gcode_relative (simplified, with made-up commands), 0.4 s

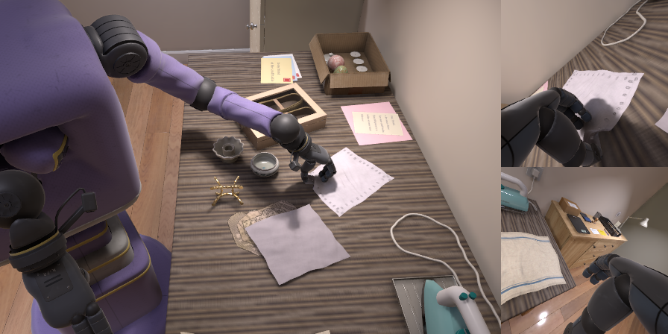R 552 15 284, 0 0 -100, 100 0 0, 83, tips 17 -11 104, 26 92 107, 7 92 107. L 353 619 23, -2 -3 -100, -34 -94 3, 34, tips 17 -15 106, 26 -65 107, 7 -65 107. Camera 867 75 841, -57 37 -73, 55 84 0

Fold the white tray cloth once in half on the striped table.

T1 G91 G1 X0.0 Y-0.1 Z0.0
T2 G91 G1 X0.5 Y-0.3 Z-3.3 A0.0 B0.0 C0.0 S22.0
T2 M100 (thumb) 0.0 -4.3 -0.5
T2 M100 (index) 0.0 2.2 -1.0
T2 M100 (middle) 0.0 1.2 -1.0
